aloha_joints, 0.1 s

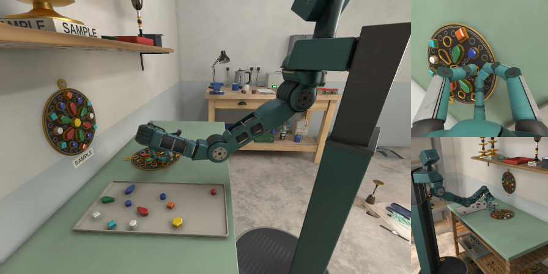R joints -52 50 63 -72 -111 -107, 513 296 46, 27 -34 -90, -56 71 -43, 18, tips 0 -15 150, 15 8 152, -17 10 152. Torso joints 511. Base. Camera -153 714 478, 63 -66 -40, -72 -69 0
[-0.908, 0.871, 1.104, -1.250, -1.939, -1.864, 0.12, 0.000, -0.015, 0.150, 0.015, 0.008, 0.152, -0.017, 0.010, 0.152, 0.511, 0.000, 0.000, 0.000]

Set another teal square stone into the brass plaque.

[-0.910, 0.866, 1.107, -1.249, -1.937, -1.860, 0.02, 0.000, -0.014, 0.150, 0.009, 0.005, 0.149, -0.011, 0.006, 0.149, 0.511, 0.000, 0.000, 0.000]
